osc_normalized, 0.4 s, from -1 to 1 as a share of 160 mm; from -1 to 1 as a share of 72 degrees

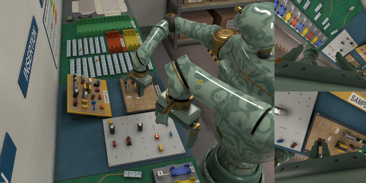R 436 -310 80, 0 1 -100, 57 -82 0, 11. L 437 165 359, 0 0 -100, 50 -87 0, 110. Base. Camera 627 589 931, -14 -72 -68, -98 20 -1

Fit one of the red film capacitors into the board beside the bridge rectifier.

[-0.291, -0.476, -0.014, 0.001, -0.002, -0.355, 1.00, 0.000, 0.000, 0.000, 0.000, 0.000, 0.000, -1.00, 0.000, 0.000, 0.000]
